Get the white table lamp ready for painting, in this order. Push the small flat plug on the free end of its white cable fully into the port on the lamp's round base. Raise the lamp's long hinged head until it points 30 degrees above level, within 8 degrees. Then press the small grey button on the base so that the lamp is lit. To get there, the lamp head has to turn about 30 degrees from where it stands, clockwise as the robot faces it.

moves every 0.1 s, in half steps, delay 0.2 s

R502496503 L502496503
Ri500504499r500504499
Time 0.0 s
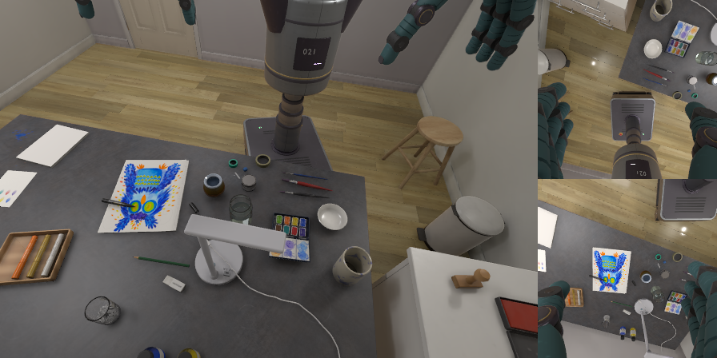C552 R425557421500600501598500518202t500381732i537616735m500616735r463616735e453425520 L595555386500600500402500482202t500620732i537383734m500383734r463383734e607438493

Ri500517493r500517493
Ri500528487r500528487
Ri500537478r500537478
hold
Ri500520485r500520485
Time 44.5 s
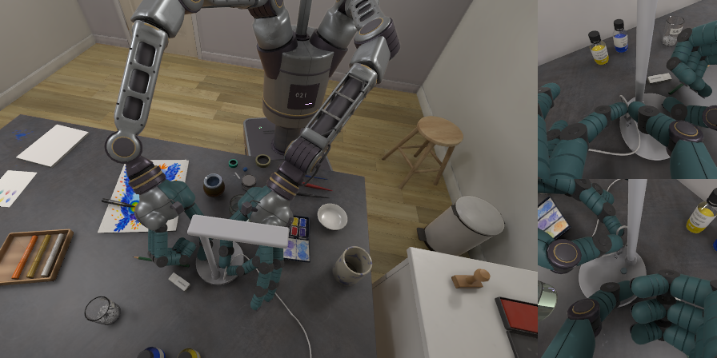C552 R462677318551574455434499425000t500500732i537518674m500518673r463518673e442554450 L484667307449561439426506567000t500516733i537375732m500488735r463375732e586578449

Rt500493504
hold
L501496502498502501500
L501496502498506501500
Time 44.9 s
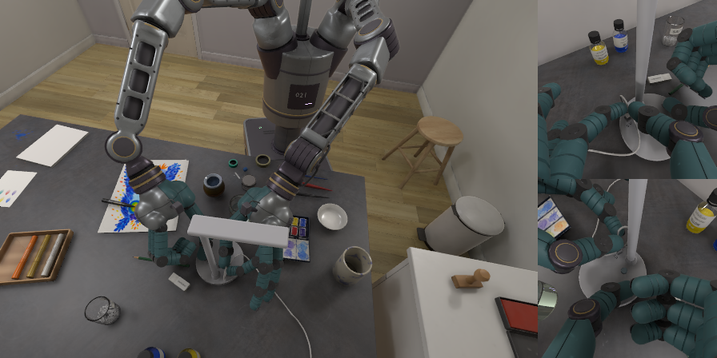C552 R462677318551574455434499425000t500500732i537518674m500518673r463518673e442554450 L484668307449561439426506567000t500516733i537376732m500488735r463375732e586579449

L503498500500508500500
hold
hold
R502516509
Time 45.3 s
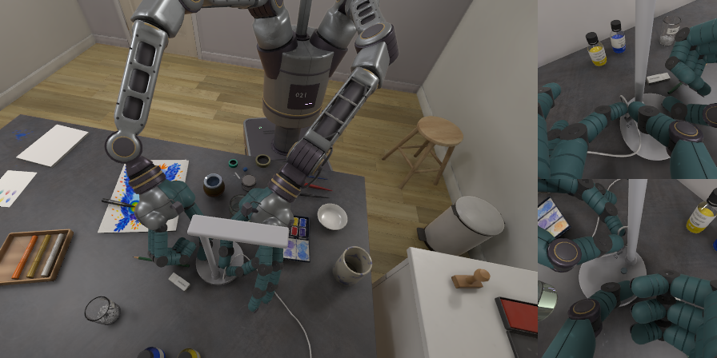C552 R462677318551574455434499425000t500500732i537518674m500518673r463518673e442554450 L484668307447561441429506570000t500516733i537376732m500488735r463375732e588583449

hold
hold
L499496506
L499496508
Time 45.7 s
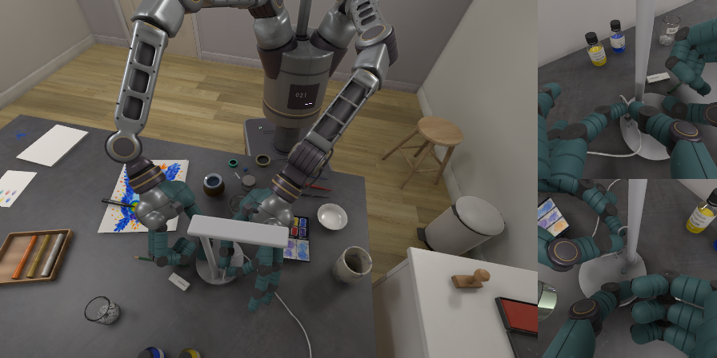C552 R462677318551574455434499425000t500500732i537518674m500518673r463518673e442554450 L484668307447561441429506570000t500516733i537376732m500488735r463375732e588583449

hold
hold
Lm500510496r500501500
hold
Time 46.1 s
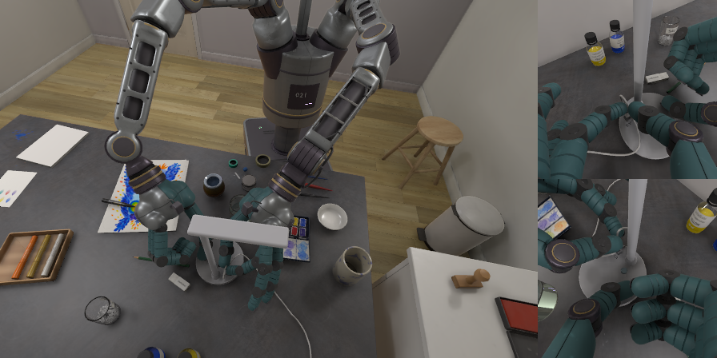C552 R462677318551574455434499425000t500500732i537518674m500518673r463518673e442554450 L484667307447560441429506570000t500516733i537376732m500488735r463375732e588582449

hold
L500498503
L500500503
hold
L502502503
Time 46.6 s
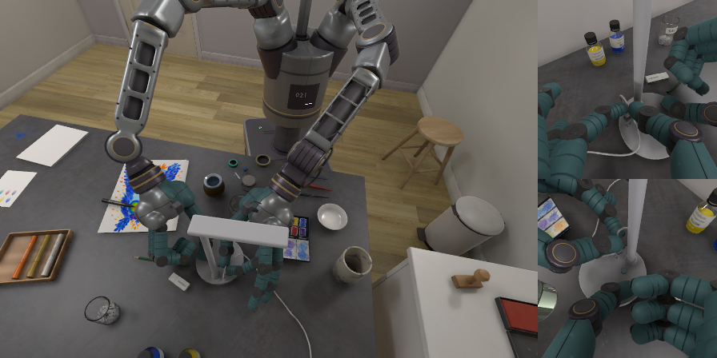C552 R462677318551574455434499425000t500500732i537518674m500518673r463518673e442554450 L484668307447560441429506570000t500516733i537376732m500488735r463376732e588582449

hold
L501504504
L501496504
hold
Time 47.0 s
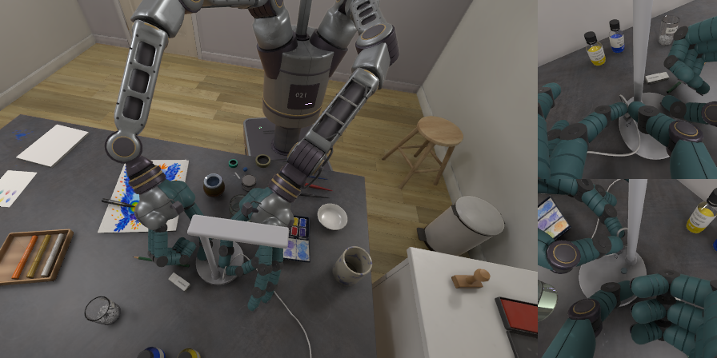C552 R462677318551574455434499425000t500500732i537518674m500518673r463518673e442554450 L484668307447560441429506570000t500516733i537376732m500488735r463376732e588582449

L501496502
hold
hold
hold
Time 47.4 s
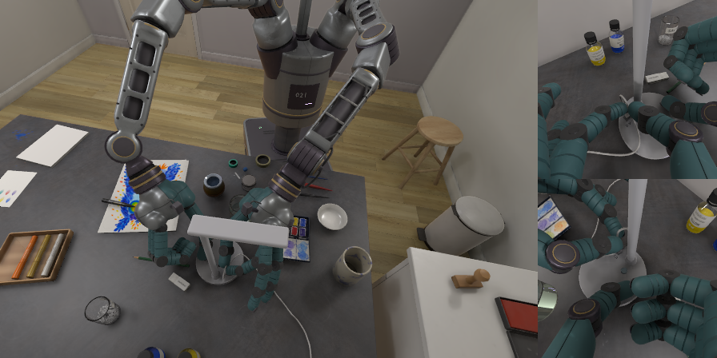C552 R462677318551574455434499425000t500500732i537518674m500518673r463518673e442554450 L484668307447560441429506570000t500516733i537376732m500488735r463376732e588582449

L504498502t500492496m500512495r500499500
Lt500491497
L504500502m500513495
L502502503
L502504503t500491496
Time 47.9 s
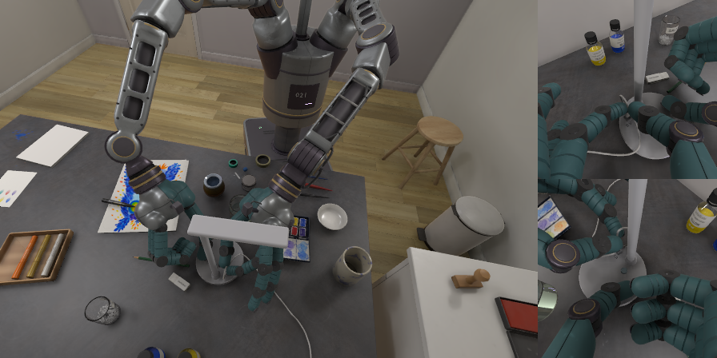C552 R462677318551574455434499425000t500500732i537518674m500518673r463518673e442554450 L484668307447560441429506570000t500516733i537376732m500488735r463375732e588582449

L502508503
L502510503
L504510505
hold
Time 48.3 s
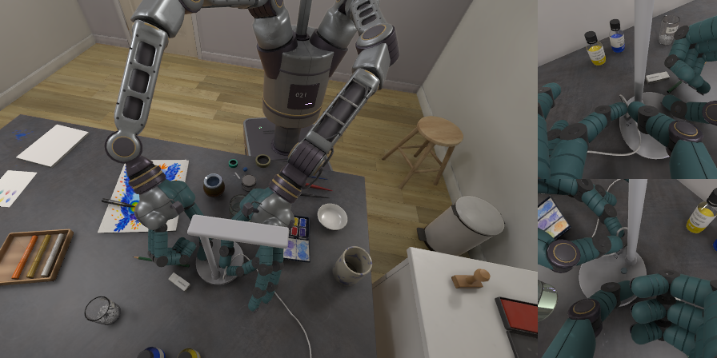C552 R462677318551574455434499425000t500500732i537518674m500518673r463518673e442554450 L484668307447560441429506570000t500515733i537376732m500488735r463375732e588583449

hold
hold
L501510504
L501512504
Rt500492503 L501514504
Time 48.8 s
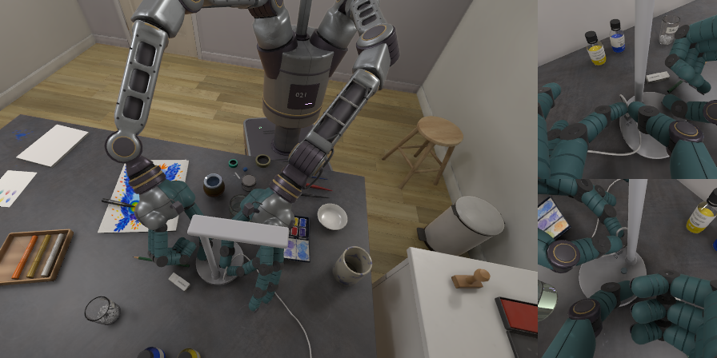C552 R462677318551574455434499425000t500500732i537518674m500518673r463518673e442554450 L485668307446560440429506570000t500515732i537376732m500488735r463375732e589583449

L502516503
L502518503
L502520506
L502518506
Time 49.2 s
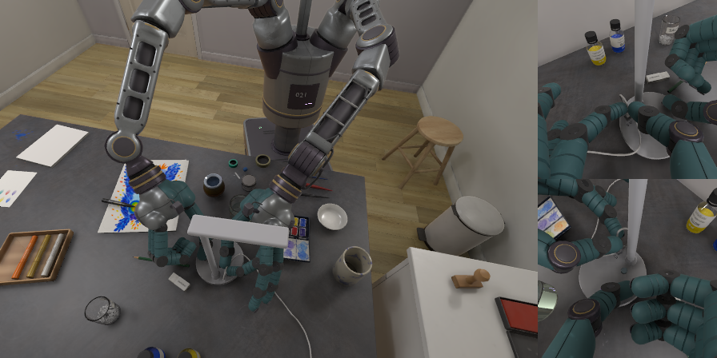C552 R462677318551574455434499425000t500500732i537518674m500518673r463518673e442555450 L485669307446560440429506570000t500515732i537376732m500488735r463375732e588584449

R502516509t500493503
R502518509
hold
Rt500494504
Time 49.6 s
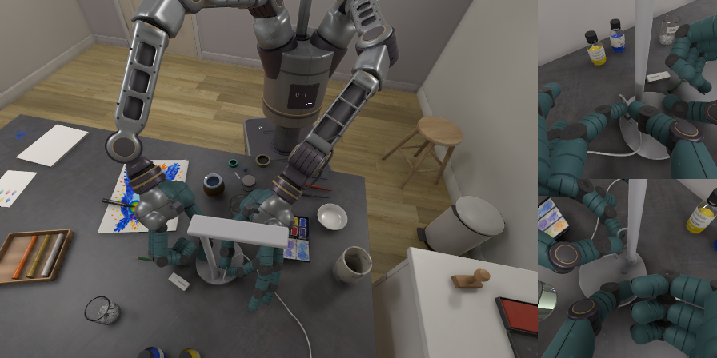C552 R462677318551574455434499425000t500500731i537518674m500518673r463518673e442555450 L485669307446559440429506570000t500515732i537376732m500488735r463375732e588584449

L502518506
L502520506
L502522506
L502524506
Lt500493497i500499500m500510496
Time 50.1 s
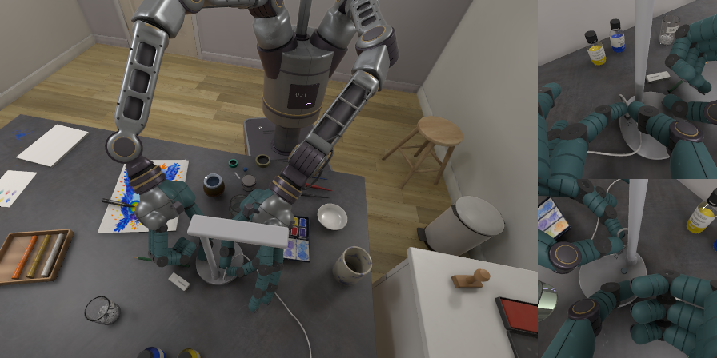C552 R462677318551573455434499425000t500500731i537518674m500518673r463518673e442555450 L485669307446559440429506570000t500515732i537376732m500488735r463375732e588584449

L503526508t500494498i500493497m500509497r500493497
Li500489495r500489495
Li500488494r500488494
Li500491495r500491495
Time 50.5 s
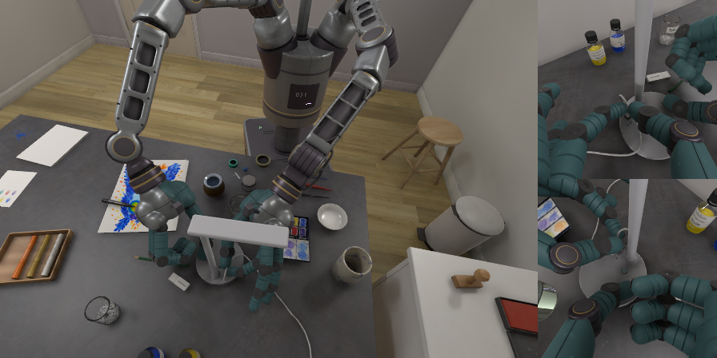C552 R462677318551573455434499424000t500500731i537518674m500518673r463518673e442555450 L485670307446559440429506570000t500515732i537372731m500488735r463372731e589584449

Li500494496r500494496
hold
L501512504
L501506504i500498499r500498499
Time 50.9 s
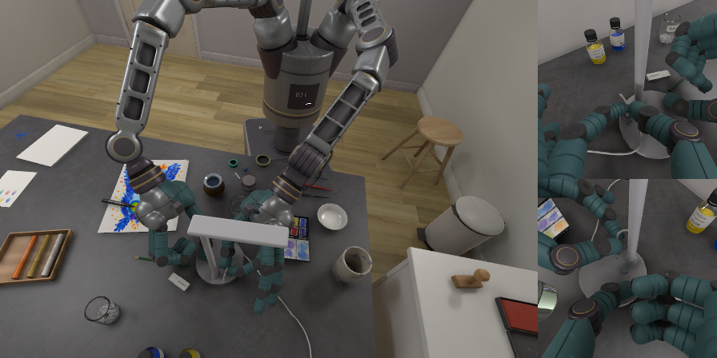C552 R462677318551573455434499424000t500500731i537518674m500518673r463518673e442555450 L485670307446559440429506570000t500515732i537361725m500488735r463361725e589584449

L500500503
L500496503t500493497i500501501m500511496r500501501
L500494503t500492497i500506503m500512495r500506503
R501516507 Lt500491497i500509505m500513495r500509505
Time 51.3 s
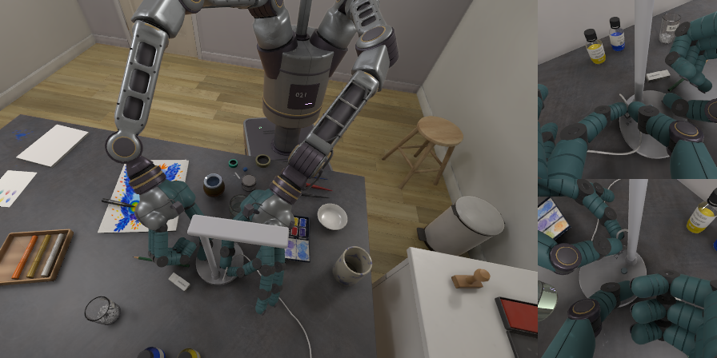C552 R462677318551574455434499424000t500500731i537518674m500518673r463518673e442554450 L485670307446560441429506570000t500516732i537359723m500487735r463359723e588583449

Li500510506r500510506
Li500509505r500509505
R502516509 Li500508504r500507504
L501494502t500493497m500510496r500505502
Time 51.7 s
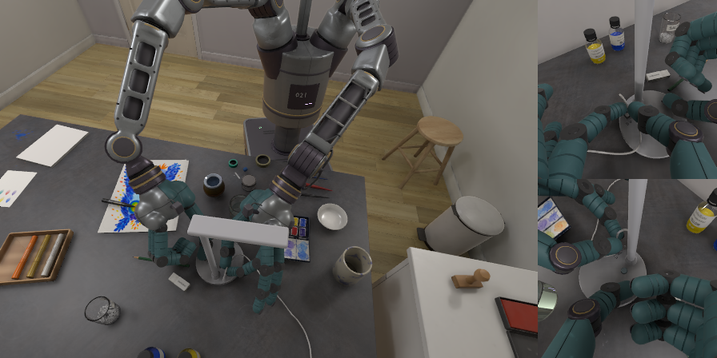C552 R462677318551574455434499424000t500500732i537518674m500518673r463518673e442554450 L485670307447561441429506570000t500515732i537368729m500487735r463368729e588583449

L501492502t500495498i500498499m500507497r500499499
Li500492496r500493496
Li500489495r500489495
Rt500494504 Li500491495m500508497r500490495
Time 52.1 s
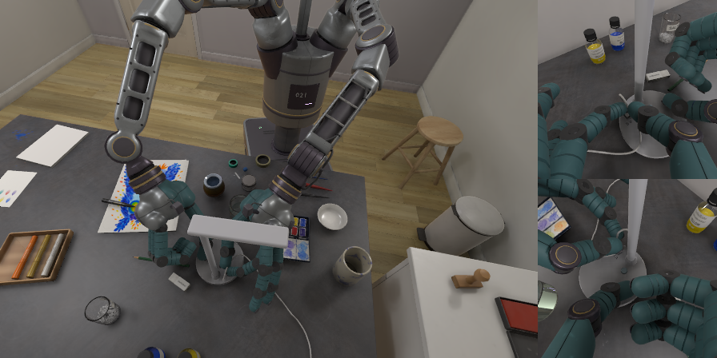C552 R462677318551574455434499425000t500500732i537518674m500518673r463518673e442554450 L485669307447561441429506570000t500515733i537372731m500487735r463373731e588583449

Li500494496r500493496
hold
Li500497498r500497498
L501492502
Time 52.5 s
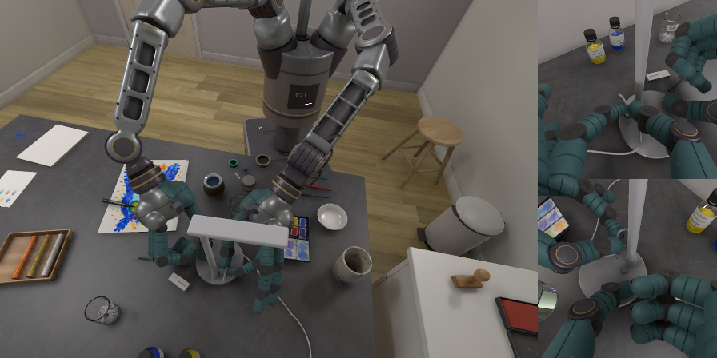C552 R462677318551574455434499424000t500500732i537518674m500518673r463518673e442554450 L485669307447561441429506570000t500515733i537362725m500487735r463361725e588583449

hold
hold
R501516507
hold
hold
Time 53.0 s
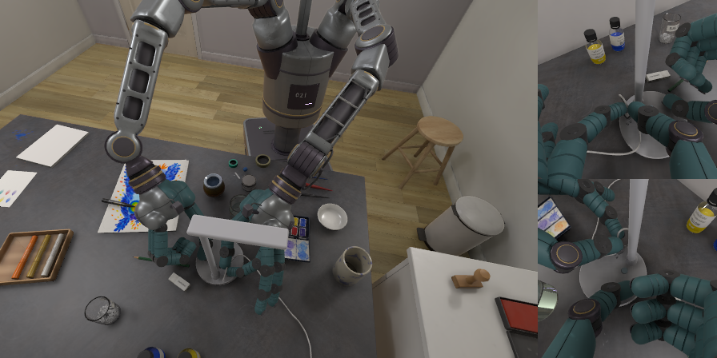C552 R462677318551574455434499424000t500500732i537518674m500518673r463518673e442554450 L484669307447561441429506570000t500515733i537360724m500487735r463360724e588583449

Lt500496498i500497498m500506497r500497498
Rt500494503 Lt500500499i500488492m500501499r500488493
Lt500505499i500479486m500496499r500482487
Lt500506499i500479485m500494499r500481485
Lt500506500m500494500r500487489
Lt500503500
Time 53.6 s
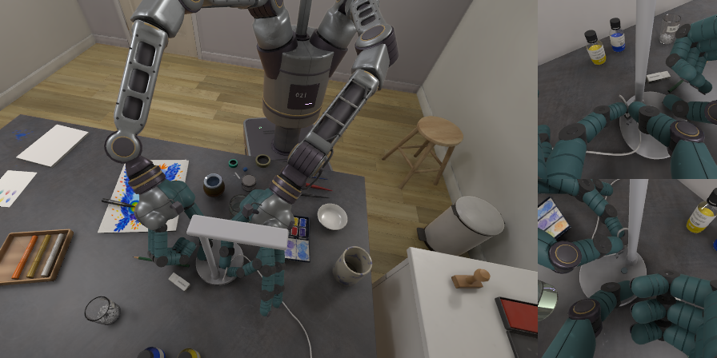C552 R462677318551574455434499424000t500500732i537518674m500518673r463518673e442554450 L485668307447560441429506570006t500518732i537340711m500485734r463344713e588582449

Lm500499500
hold
L501496504
hold
hold
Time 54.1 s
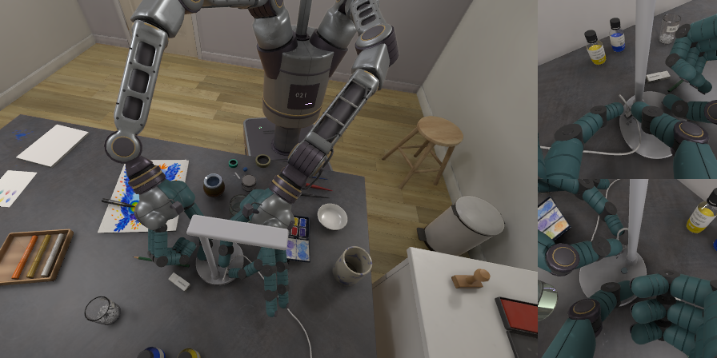C552 R462677318551574455434499424000t500500732i537518674m500518673r463518673e442554450 L485669307447560441429506570012t500521732i537336707m500481734r463335706e588583449

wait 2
Rt500494502
hold
R502514509 L501498504
R502514509
hold
L501496502
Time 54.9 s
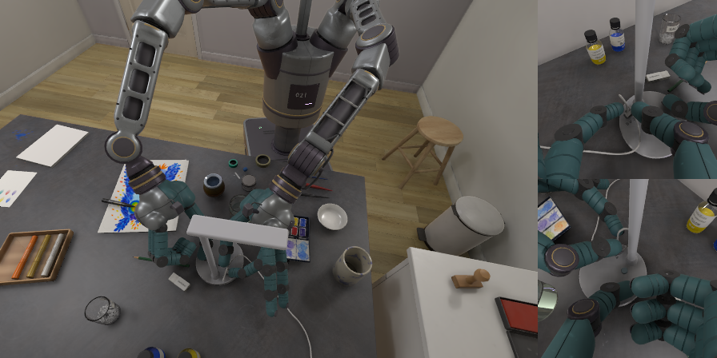C552 R462677318551574455434499424000t500500731i537518674m500518673r463518673e442554450 L484669307447561441429506570012t500521732i537336707m500481734r463335706e588582449

R501516507
R501514507t500495503 L502496503
R499514508 L507492505
L512484509
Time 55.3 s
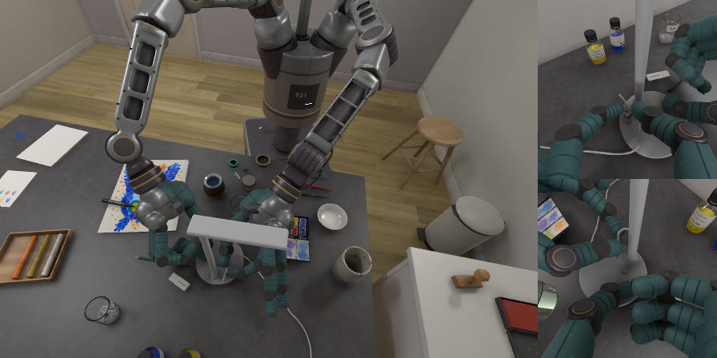C552 R462677318551574455434499424000t500500731i537518674m500518673r463518673e442554450 L484669307447561441429506570012t500521732i537336707m500481734r463335706e588583449

L515474516
L518466526
L526462536
L532456541498498501500t500499500m500501500e542432508
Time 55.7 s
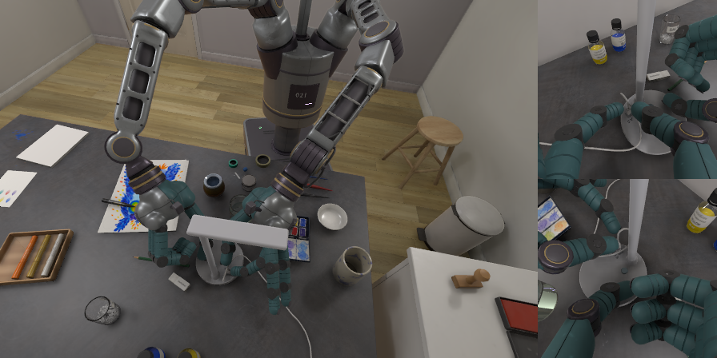C552 R462677318551574455435499424000t500500731i537518674m500518673r463518673e442554450 L487666309447560440429506570012t500521732i537336707m500481734r463335706e593575449

Rt500496504 L538446542494494505500t500497499i500502502m500505498r500504503e527406515
L536444540492492509500t500497500i500500499m500503500r500501500e494388525
L528448529489490511500t500498499i500501500m500503499r500501501e460400526
R499514508 L522458518489488511500t500500501i500499499m500498501r500497498
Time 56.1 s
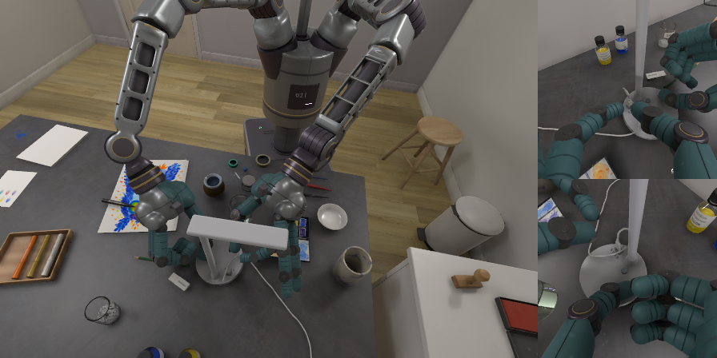C552 R462677318551574455435499424000t500500732i537518674m500518673r463518673e442555450 L494657316447556436426506567008t500520731i537336707m500484734r463338708e596552453

R499506508 L522458508485484514500t500499500m500501500r500499500
R500484513 L528448506482480516500t500497499i500497497m500504499r500505504
R507466515503506500500t500495502 L530442509478478517500t500499500i500496496m500500501r500501500
R521462511501514502500t500497501 L533434510475476517500i500495495m500499501r500499499
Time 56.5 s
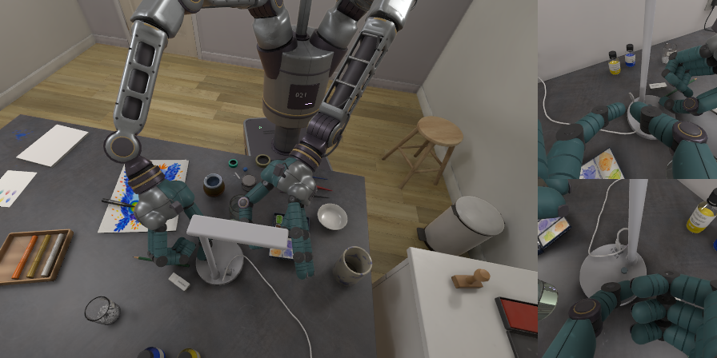C552 R462677318551574455435499424000t500500733i537518674m500518673r463518673e442553451 L499648319448543426420504559006t500519732i537339710m500484734r463336707e586537459

R541470506501524502500t500502498 L533434510472474517500t500501501i500494494
R556486504501530502500 L532438508471474515500i500494494
R562494502501536502500t500503498 L531442507473476514500i500496496
R564496503501538502500 L529442505473476514500i500496496
